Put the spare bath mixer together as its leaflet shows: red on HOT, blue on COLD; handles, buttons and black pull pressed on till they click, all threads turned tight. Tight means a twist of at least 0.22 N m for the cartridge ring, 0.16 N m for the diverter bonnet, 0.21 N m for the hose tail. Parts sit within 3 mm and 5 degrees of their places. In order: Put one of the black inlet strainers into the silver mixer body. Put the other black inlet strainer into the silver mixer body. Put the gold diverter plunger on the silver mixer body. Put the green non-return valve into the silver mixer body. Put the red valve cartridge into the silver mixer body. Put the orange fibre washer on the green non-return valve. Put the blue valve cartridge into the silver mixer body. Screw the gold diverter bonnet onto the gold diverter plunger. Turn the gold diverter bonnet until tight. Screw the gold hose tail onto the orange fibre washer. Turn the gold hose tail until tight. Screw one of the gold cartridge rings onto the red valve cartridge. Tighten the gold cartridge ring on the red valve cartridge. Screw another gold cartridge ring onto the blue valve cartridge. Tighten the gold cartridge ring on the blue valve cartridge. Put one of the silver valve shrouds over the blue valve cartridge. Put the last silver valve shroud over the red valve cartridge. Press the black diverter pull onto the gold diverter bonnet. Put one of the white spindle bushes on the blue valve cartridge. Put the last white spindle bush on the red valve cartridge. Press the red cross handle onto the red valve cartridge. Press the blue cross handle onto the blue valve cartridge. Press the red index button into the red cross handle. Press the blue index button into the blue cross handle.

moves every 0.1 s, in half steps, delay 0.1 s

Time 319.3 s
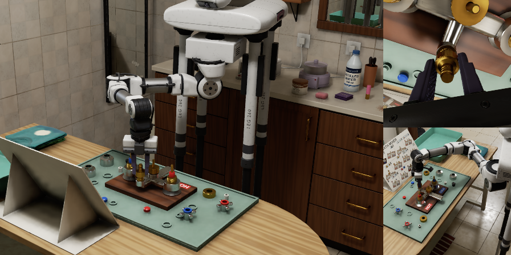C522 R461713672499600501600501497030e433663757

R500506500
R500504500
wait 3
R500506500
hold
R500508502
R500506500
R502506498
R500508498
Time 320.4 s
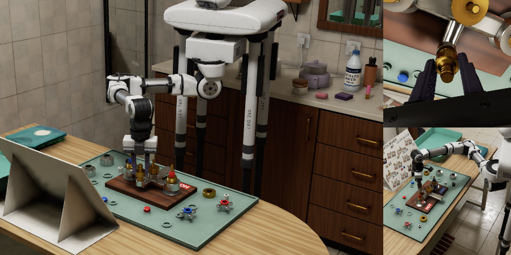C522 R461713672499600501600501497030e433663757

R498506500
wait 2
R498508500
R498508502
R498506504
R500506502
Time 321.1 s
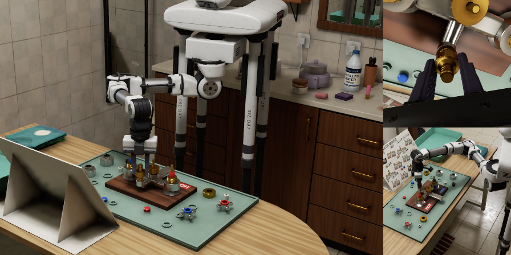C522 R461713672500600501600501497030e432663757

R502506502
hold
R504508500
R506506498
R506506496
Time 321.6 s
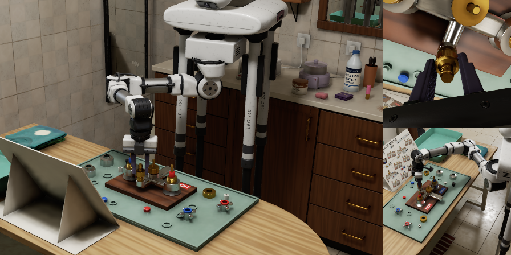C522 R461713672499600501600501497030e432663757

hold
R500508496
R500508494
R498506494
R496506498
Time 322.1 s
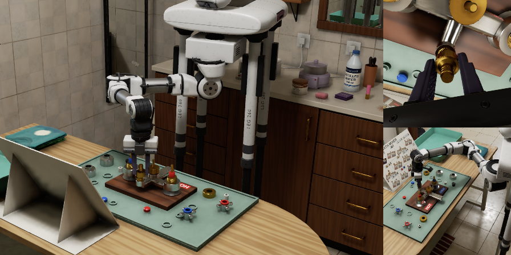C522 R461713671499600502600501497030e433663756

R494506498
R494508498
R494508502
R494506502
R494506504
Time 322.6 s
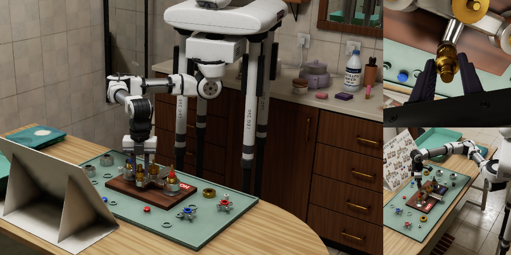C522 R461713671500600501600500498030e433663757

R496506504
R498506504
R500502500
R500504500
hold
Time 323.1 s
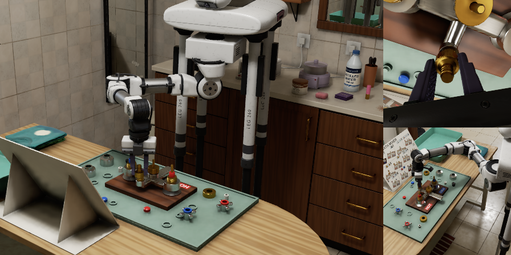C522 R460714672500600501600500497030e432663757

R500506500
R500508500500500498500
hold
hold
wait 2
R500508498500502498500
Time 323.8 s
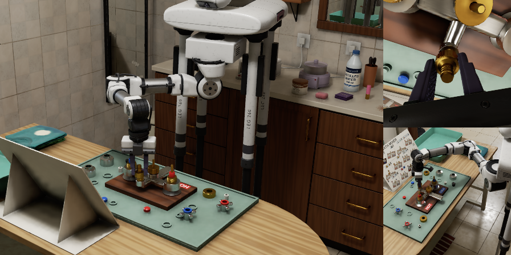C522 R460714672501600501600499497030e432664758

R500508500
R500506502500500500500
R502506500
hold
R502508498
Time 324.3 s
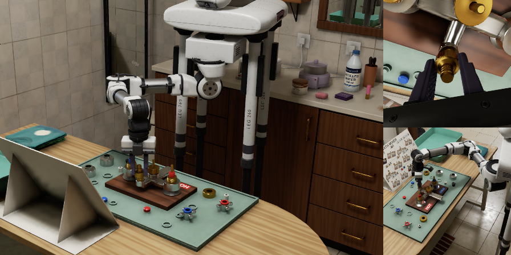C522 R460714672501600501600499497030e432664758

hold
R500506496
hold
R498508498
R498506500
R496506502
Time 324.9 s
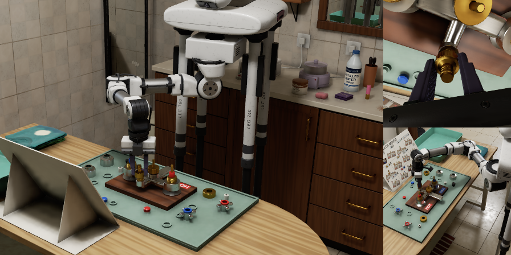C522 R460714672501600501600499497030e432664758

hold
R498508504
hold
R498506506
R500506506
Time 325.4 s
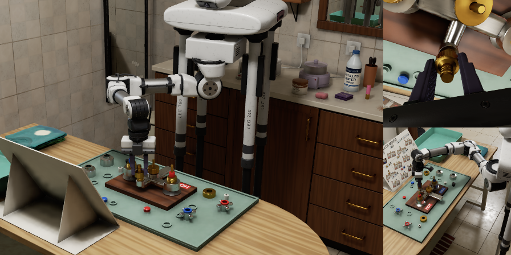C522 R460714672502600500600498497030e432664758

R502508502
R504508502
R504506500
R504506498
R504508496
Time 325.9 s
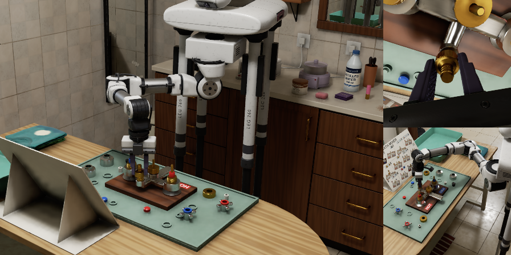C522 R460714672501600500600499497030e432664758

R504508494
R502506494
R500506494
R500502496
R500502498
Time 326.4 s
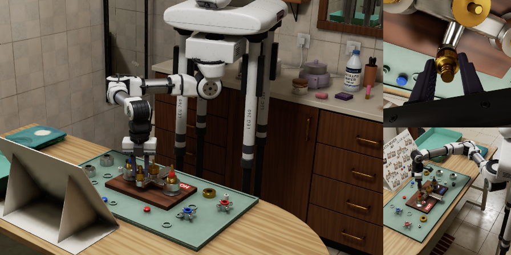C522 R461715672501600501600499497031e432664757

R500506500
R500506500500500500500
R500508500502500500500
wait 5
R500500500500500500500
hold
hold
hold
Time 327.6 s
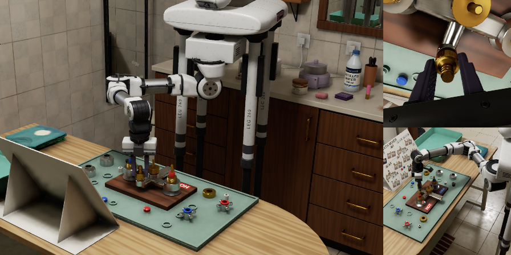C522 R461715672501600501600499497030e432664757

hold
R500500500502544500500
R500502500502588500500
R500502500502606500500
R500502500502606500500
R500502500502606500500e500502500
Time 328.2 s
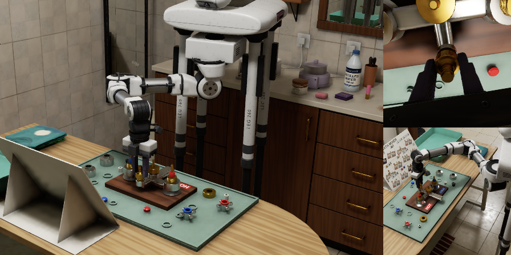C522 R461715672501600501574500433030e432662758

R500502500504608500500
R500502500504608500500
R500502500504606500500
R498500500502606500500
R498500500504608500500e500502498
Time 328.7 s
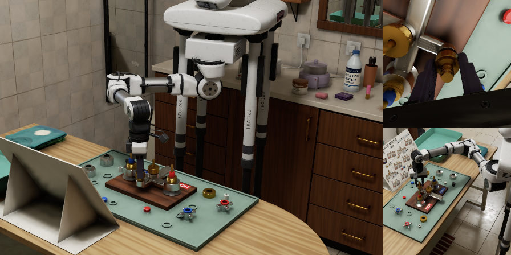C522 R461715672501600501494501400031e432662758

R500500500504608498500
R500500500504608498500
R500500500504606500500
R500500500504606498500
R500500500502608498500
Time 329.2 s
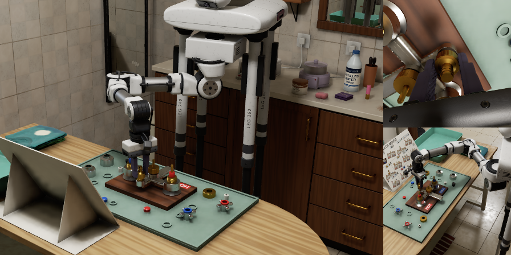C522 R461715672500600501413501451031e432661758

R500500500502608498500
R500500500502606498500e500500500
R500500500502606498500
R500500500502608498500
R500500500502608498500
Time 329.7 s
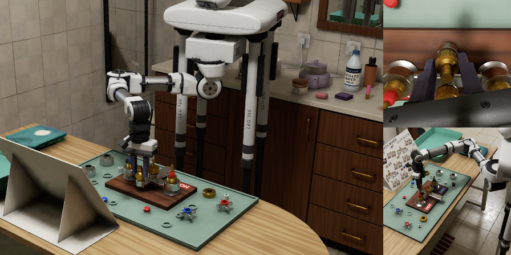C522 R461715672501600501417500555031e432659758

R500500500502606498500
R500500500504606498500e500498500
R500500500504608498500
R500500500504608500500
R500500500504606500500
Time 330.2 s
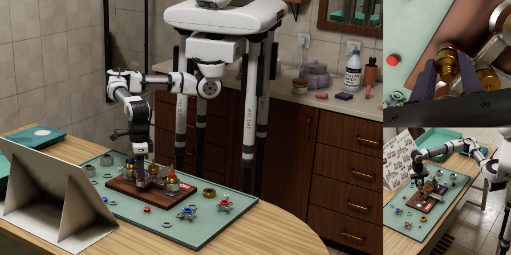C522 R461715672501600501501499600031e433657758

R500500500504606500500e502490496
R500500500504608500500
R500500500504600500500
R500500500504562498500e500500498
R500500500502522498500
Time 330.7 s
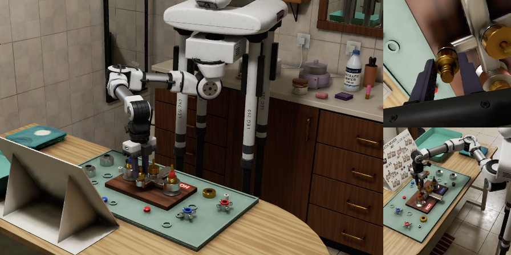C522 R461715672500600501575499567031e433655758

R500500500502504498500
hold
R500500500502500500510
R500500500500500500509
hold
hold
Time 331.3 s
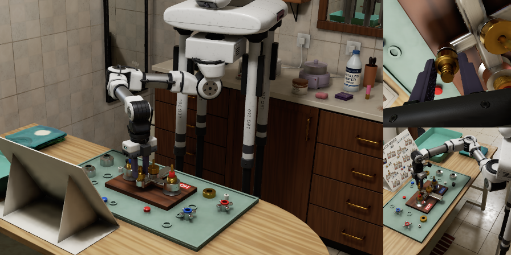C522 R461715672501600501577499563030e433655758

hold
hold
R500500500500492500500
R500500500500454500500
R500500500500414500500
